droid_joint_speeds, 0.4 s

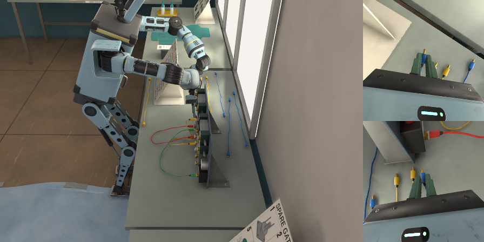R joints 109 19 -122 87 71 -94 157, 509 -240 43, 8 -64 -76, -99 -12 0, 12. L joints 109 14 -123 68 88 -96 164, 521 253 49, -21 61 -76, 94 34 1, 12. Torso joints 446. Base. Camera 392 -1839 1218, 2 80 -61, 100 -1 1

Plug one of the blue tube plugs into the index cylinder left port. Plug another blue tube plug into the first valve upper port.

[0.31, 0.01, 0.03, 0.03, -0.01, 0.05, -0.50, 1.00, 0.41, 0.14, -0.02, 0.65, -0.13, -0.03, -0.24, 1.00, -0.001, 0.000, 0.000, 0.000]
